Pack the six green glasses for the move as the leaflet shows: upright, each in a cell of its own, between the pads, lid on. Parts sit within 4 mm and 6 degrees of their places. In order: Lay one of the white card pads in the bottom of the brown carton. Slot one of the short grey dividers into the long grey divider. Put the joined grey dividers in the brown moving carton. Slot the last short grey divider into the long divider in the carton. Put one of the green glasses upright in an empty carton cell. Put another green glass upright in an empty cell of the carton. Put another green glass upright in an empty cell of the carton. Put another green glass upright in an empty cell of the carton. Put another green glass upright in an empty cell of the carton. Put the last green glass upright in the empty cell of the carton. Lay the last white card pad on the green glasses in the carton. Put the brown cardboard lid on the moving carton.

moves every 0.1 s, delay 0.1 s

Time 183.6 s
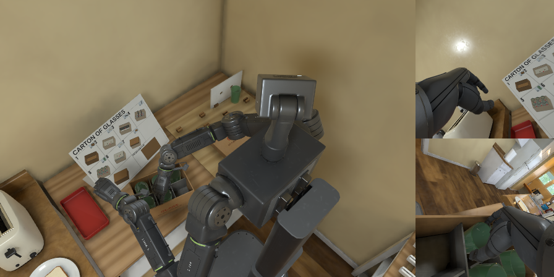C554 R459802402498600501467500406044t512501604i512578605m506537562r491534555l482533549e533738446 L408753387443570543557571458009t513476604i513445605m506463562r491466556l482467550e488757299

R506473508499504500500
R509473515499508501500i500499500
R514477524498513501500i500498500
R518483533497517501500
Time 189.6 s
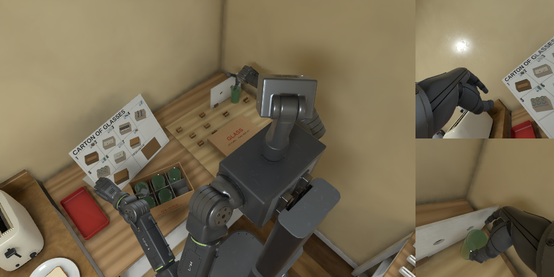C554 R545793561476597508530500595047t512499604i513580605m506537562r491534555l482533550e593735475 L408753388443570543557571458009t513476604i513445605m506463562r491466556l482467550e487757299

R501520499
R502523499
R501522499
R501516499
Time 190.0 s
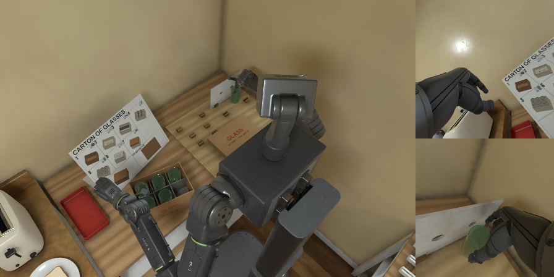C554 R545800561475597507530500595050t512497604i513582605m506537562r491534555l482533550e590737474 L408753388443570543557571458009t513476604i513445605m506463562r491466556l482467550e487757299

R501510499
R501505499
hold
hold
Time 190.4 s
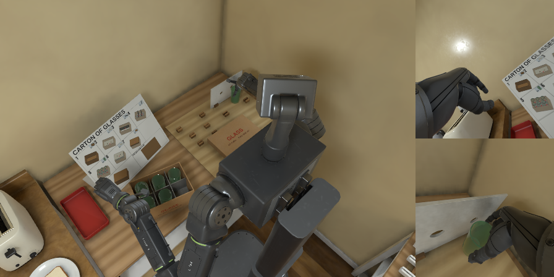C554 R545804561475597508530500595050t512497604i513582605m506537562r491534555l482533550e587738473 L408753388443570543557571458009t513476604i513445605m506463562r491466556l482467550e487757299

hold
Rt500503500i500497500
Rt500505500i500494500
hold
Rt500505500i500495500
Rt500505500i500494500
hold
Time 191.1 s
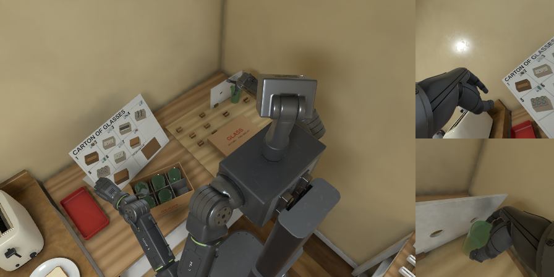C554 R545804561476597508530500595042t512502604i513576605m506537562r491534555l482533550e587738473 L408753388443570543557571458009t513476604i513445605m506463562r491466556l482467550e487757299

Rt500504500i500499500
Rt500503500i500501500
Rt500503500
Rt500504500
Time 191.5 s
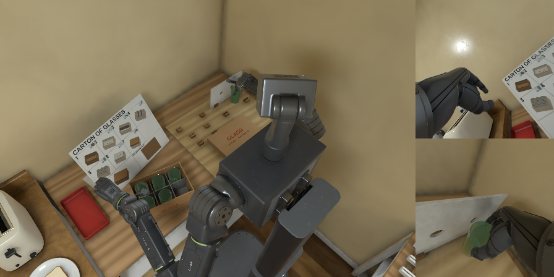C554 R545804561476597508530500595037t512506604i513574605m506537562r491534555l482533550e587738473 L408753388443570543557571458009t513476604i513445605m506463562r491466556l482467550e487757299

Rt501500500
Rt500504500i500493500
Rt501509500i501488500m500500497r500500498l501500498
Rt500513499i501484499
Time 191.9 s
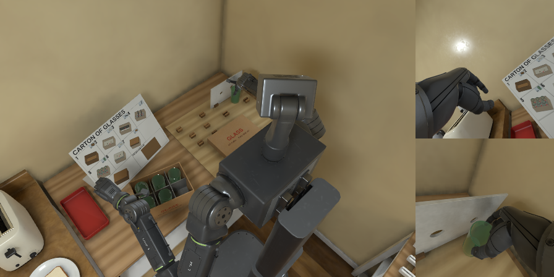C554 R545804561476597508530500595035t513508604i512573605m506537562r491534555l482533550e587738473 L408753388443570543557571458009t513476604i513445605m506463562r491466556l482467550e487757299

Rt500514499i501486500r500500497
R500496499t501515498i501485499m500500497l501500498
R500492499r500500498e504495503
R500483499m500500497r500500498l500500498
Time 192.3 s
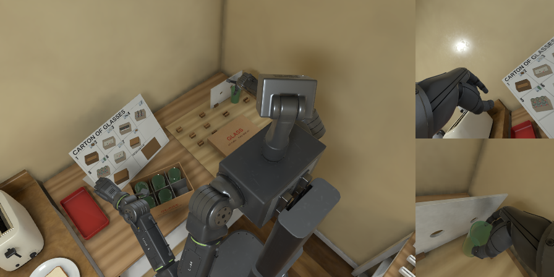C554 R545803561476597508530500595033t512509604i513572605m506537558r492534552l483533547e587738473 L408753388443570543557571458009t513476604i513445605m506463562r491466556l482467550e487757299

R501473498t501514499m500500497r500500498l500500498
R499463495500498500500
R498456491500496500500m500500498r500500498l500500498
R495456485500491500500
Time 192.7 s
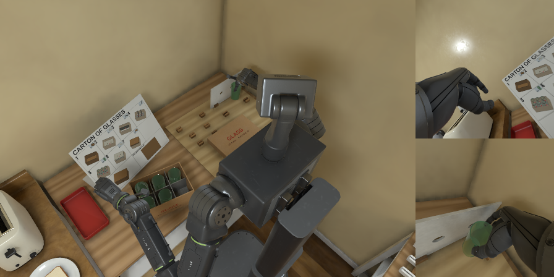C554 R545795560476597508529500596034t512508604i513572605m506537555r492533550l482533545e592735475 L408753388443570543557571458009t513476604i513445605m506463562r491466556l482467550e487757299

R492461478500487500500i501486499m500501498r500501498l500501499
R488470470500482500500
R485478463500478501500
R482483459499475501500
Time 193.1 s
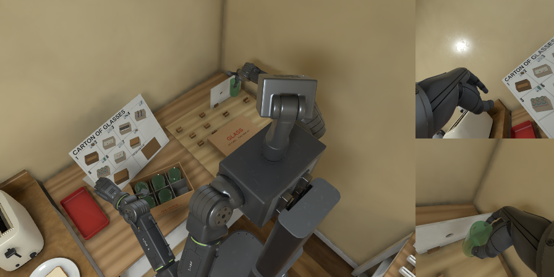C554 R541783553475597505514499599034t512508605i513572605m506538553r492534548l482534544e602732475 L408753388443570543557571458009t513476604i513445605m506463562r491466556l482467550e487757299

R481487457499473500500
R481488456499473500500r500501499l500501499e520489499
R481488455500473500500e518488499
R481488455499473501500
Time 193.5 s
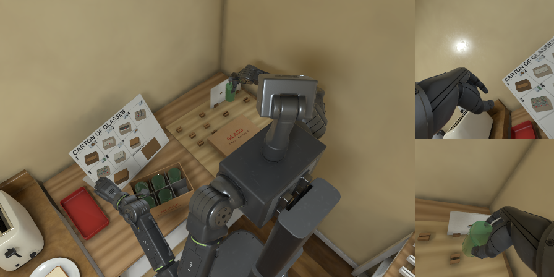C554 R535778539475597497484499599034t512508605i513572605m506538553r492535548l482535543e610729473 L408753388443570543557571458009t513476604i513445605m506463562r491466556l482467550e487757299

R480489455499473501500
R480489455499472501500
R480490455500472500500
R480491455500473500500
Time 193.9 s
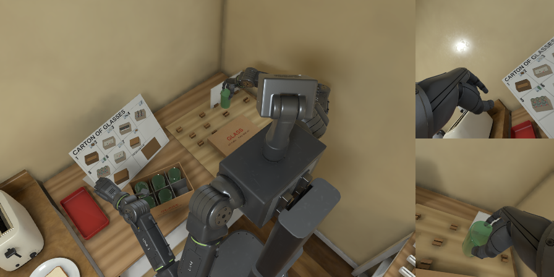C554 R528775524477597489455500589034t512508605i513572605m506538553r492535547l482535543e615726473 L408753388443570543557571458009t513476604i513445605m506463562r491466556l482467550e488757299

R480493455500473500500
R479494455499473501500
R479496455499473501500
R479498454499473501500
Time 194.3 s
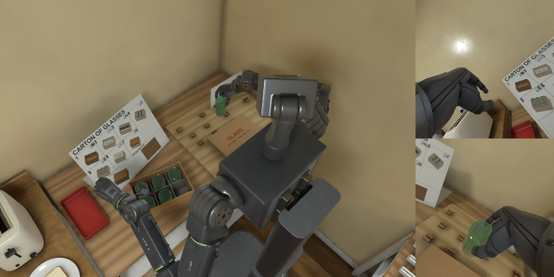C554 R521773509482597483430500571034t512508605i513572605m506538553r492535547l482535543e616725473 L408753388443570543557571458009t513476604i513445605m506463562r491466556l482467550e487757299

R479499454500473500500
R479498454500473500500
R479498454500472500500
R479498454499473501500
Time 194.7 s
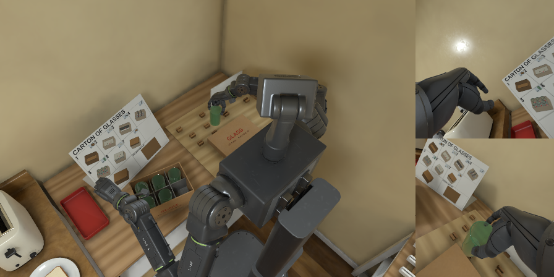C554 R514773494488597478411500546034t512508605i513572605m506538553r492535547l482535543e613727474 L408753388443570542557571458009t513476604i513445605m506463562r491466556l482467550e487757299

R479499454499473501500
R479499454499473501500
R480499454500473500500
R480499455500473500500
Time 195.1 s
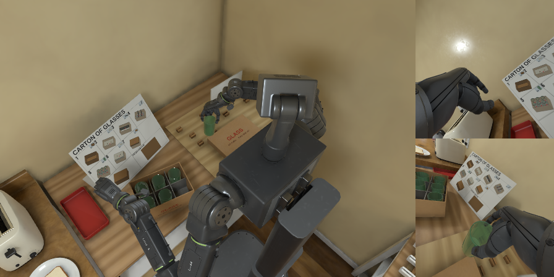C554 R507773479496597475401500516034t512508605i513572605m506538553r492535547l482535543e606730474 L408753388443570542557571458009t513476604i513445605m506463562r491466556l482467550e487757299

R480498455500473500500e469507503
R480498454499474500500
R480498454500474500500
R480499454500474500500
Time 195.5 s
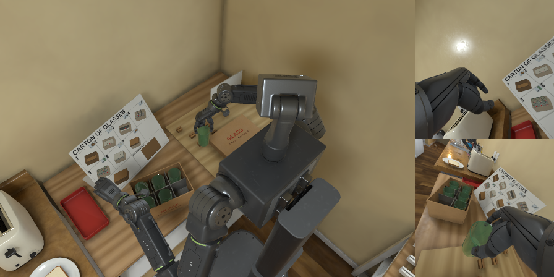C554 R500773464504597475401500485034t512508605i513572605m506538553r492535547l482535543e596733475 L408753388443570542557571458009t513476604i513445605m506463562r491466556l482467550e487757299

R480499454500473500500
R480499454499473500500
R480498454500473500500
R480498454500474500500e455497496
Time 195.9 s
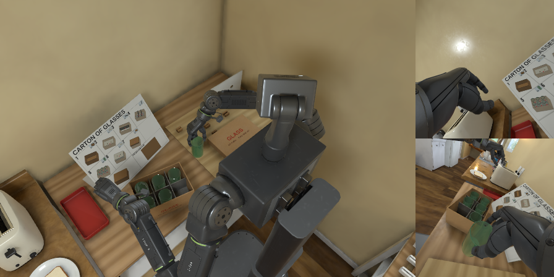C554 R492773448512597477411500455034t512508605i513572605m506538553r492535547l482535543e583736474 L408753388443570542557571458009t513476604i513445605m506463562r491466556l482467550e487757299

R480498454500474501500e453491496
R481499454500474501500e451486496
R481499454500473500500e449482494
R481499454500474500500e447479491
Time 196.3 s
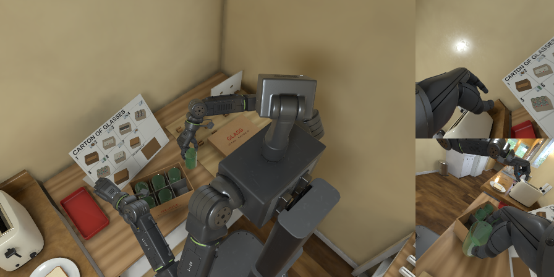C554 R486773435517597481426500432034t512508605i513572605m506538553r492535547l482535543e567734473 L408753388443570542557571458009t513476604i513445605m506463562r491466556l482467550e488757299

R481498455500474500500e446477487
R482498457500476500500e450477484
R485498462500478501500e454481481
R488498468500482501500e463484482
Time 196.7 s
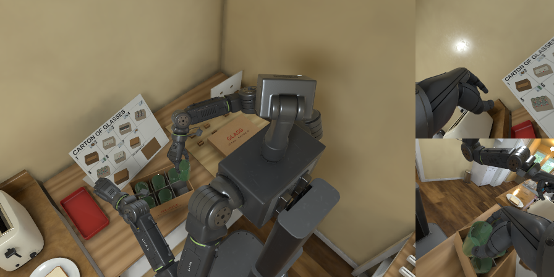C554 R478773419523596488453500412034t512508605i513572605m506538553r492535547l482535543e549727470 L408753387443571542557571458009t513476604i513445605m506463562r491466556l482467550e488757299

R492499477500487501500e472487485
R495499485500492500500e483490490
R498499493500496500500
hold
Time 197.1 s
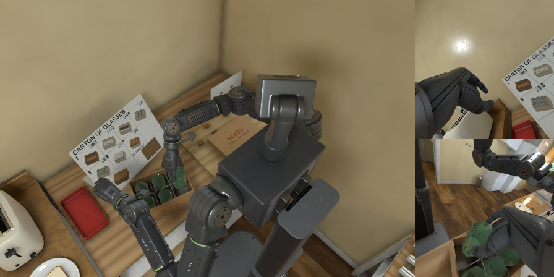C554 R475773411525597492467500406034t512508605i513572605m506538553r492535547l482535543e538722464 L408753387443570543557571458009t513476604i513445605m506463562r491466556l482467550e488757299

hold
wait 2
R502499500
R503499501
hold
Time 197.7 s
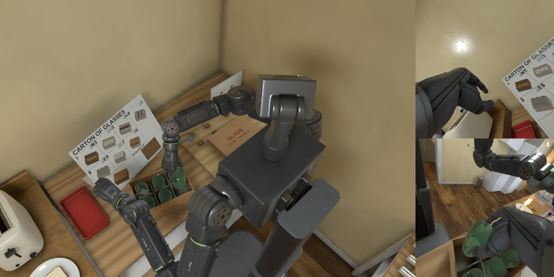C554 R475773411525597492468500405034t512508605i513572605m506538553r492535547l482535543e537722464 L408753387443570543557571458009t513476604i513445605m506463562r491466556l482467550e488757299

hold
hold
R502499500
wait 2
R502502500
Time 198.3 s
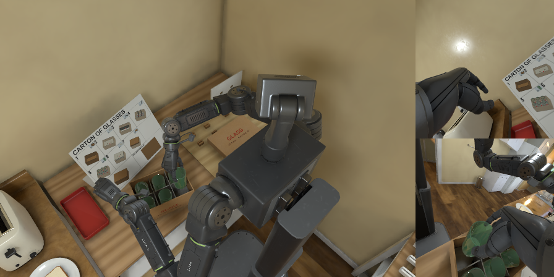C554 R475773411525597492468500405034t512508605i513572605m506538553r492535547l482535543e538722464 L408753387443570543557571458009t513476604i513445605m506463562r491466556l482467550e488757299

R502506500500500501500
R503515499
R503522499
R503530499
